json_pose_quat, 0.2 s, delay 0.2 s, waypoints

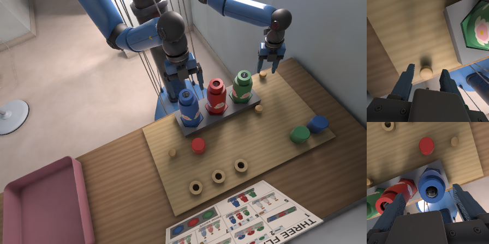R 425 -48 264, 24 -5 -97, -20 -98 0, 94. L 390 340 93, 13 -8 -99, -54 -84 0, 51. Base. Camera 824 -145 829, -45 5 -89, 40 90 -15
{"right": {"position": [0.425, -0.048, 0.264], "rotation": [0.011, 0.987, -0.101, 0.121], "gripper": 0.094}, "left": {"position": [0.390, 0.340, 0.093], "rotation": [0.023, 0.958, -0.278, 0.073], "gripper": 0.051}, "base": [0.000, 0.000, 0.000]}

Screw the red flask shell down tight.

{"right": {"position": [0.426, 0.016, 0.267], "rotation": [-0.038, 0.908, 0.410, 0.084], "gripper": 0.072}, "left": {"position": [0.376, 0.346, 0.072], "rotation": [0.016, 0.980, -0.181, 0.084]}, "base": [0.000, -0.001, 0.000]}
